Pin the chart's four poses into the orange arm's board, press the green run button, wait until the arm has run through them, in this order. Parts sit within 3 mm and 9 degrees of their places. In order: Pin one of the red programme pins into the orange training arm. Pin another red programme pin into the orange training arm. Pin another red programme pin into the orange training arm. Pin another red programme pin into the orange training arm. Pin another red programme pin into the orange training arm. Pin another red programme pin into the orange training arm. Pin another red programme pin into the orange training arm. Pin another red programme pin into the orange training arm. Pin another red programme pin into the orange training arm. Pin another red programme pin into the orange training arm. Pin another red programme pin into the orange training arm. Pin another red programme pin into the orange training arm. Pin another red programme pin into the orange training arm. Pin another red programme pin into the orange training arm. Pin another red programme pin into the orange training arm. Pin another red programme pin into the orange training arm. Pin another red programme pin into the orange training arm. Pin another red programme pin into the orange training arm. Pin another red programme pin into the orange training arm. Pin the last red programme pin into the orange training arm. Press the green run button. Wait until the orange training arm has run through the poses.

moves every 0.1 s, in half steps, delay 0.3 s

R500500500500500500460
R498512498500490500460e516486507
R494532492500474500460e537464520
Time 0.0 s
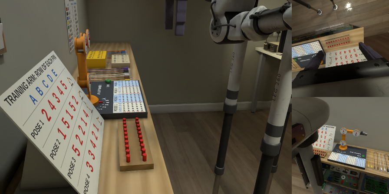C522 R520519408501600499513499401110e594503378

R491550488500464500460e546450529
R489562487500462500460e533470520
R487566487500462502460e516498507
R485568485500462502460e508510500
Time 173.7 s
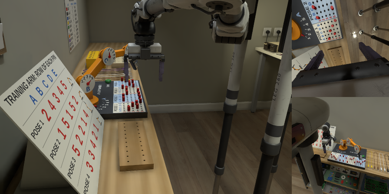C522 R501569463500600500599500513110e540493383

hold
hold
hold
hold
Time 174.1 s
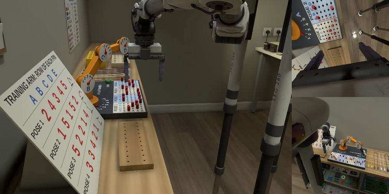C522 R501569463500600500599500513110e540493383

hold
hold
hold
hold
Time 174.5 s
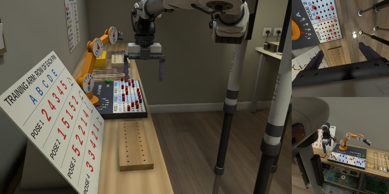C522 R501569463500600500599500513110e540493383

hold
hold
hold
hold
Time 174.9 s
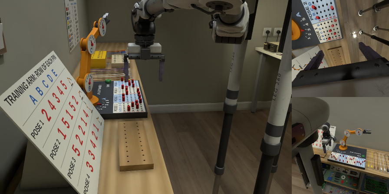C522 R501569463500600500599500513110e540493383

hold
hold
hold
hold
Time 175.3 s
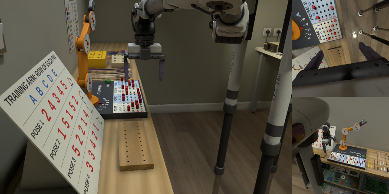C522 R501569463500600500599500513110e540493383

hold
hold
hold
hold
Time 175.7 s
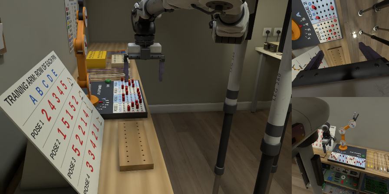C522 R501569463500600500599500513110e540493383

hold
hold
hold
hold
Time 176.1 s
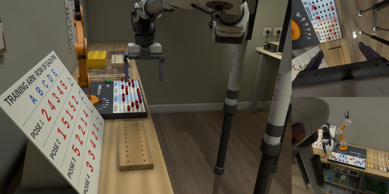C522 R501569463500600500599500513110e540493383

hold
hold
hold
hold
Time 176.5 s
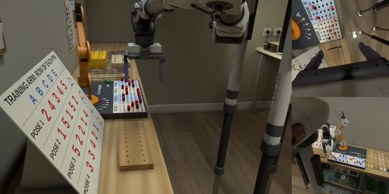C522 R501569463500600500599500513110e540493383

hold
hold
hold
hold
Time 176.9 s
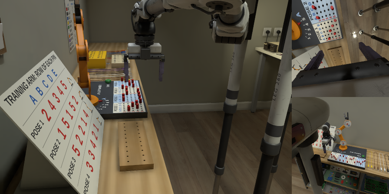C522 R501569463500600500599500513110e540493383

hold
hold
hold
hold
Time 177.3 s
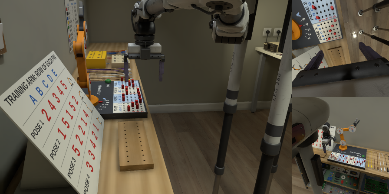C522 R501569463500600500599500513110e540493383

hold
hold
hold
hold
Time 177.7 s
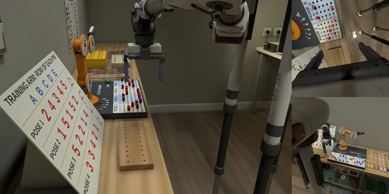C522 R501569463500600500599500513110e540493383

hold
hold
hold
hold
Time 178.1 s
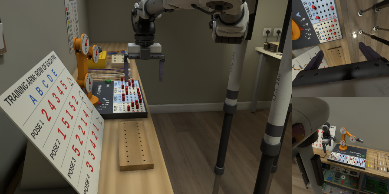C522 R501569463500600500599500513110e540493383

hold
hold
hold
hold
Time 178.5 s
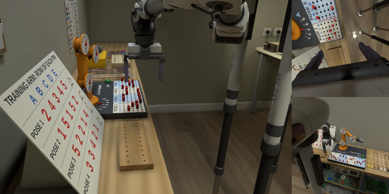C522 R501569463500600500599500513110e540493383

hold
hold
hold
hold
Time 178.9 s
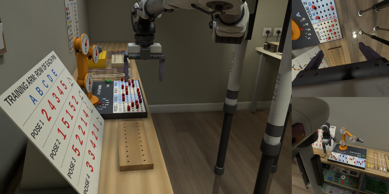C522 R501569463500600500599500513110e540493383

hold
hold
hold
hold
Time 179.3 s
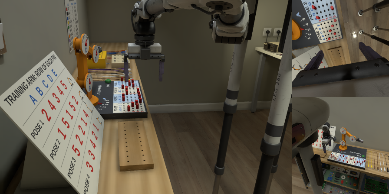C522 R501569463500600500599500513110e540493383

hold
hold
hold
hold
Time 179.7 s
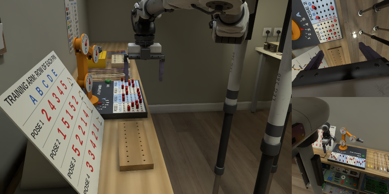C522 R501569463500600500599500513110e540493383

hold
hold
hold
hold
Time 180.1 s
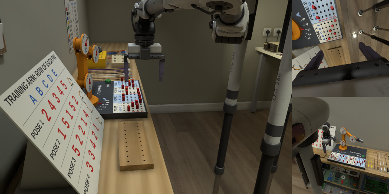C522 R501569463500600500599500513110e540493383

hold
hold
hold
hold
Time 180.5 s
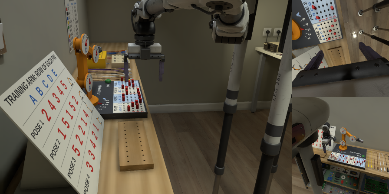C522 R501569463500600500599500513110e540493383

done
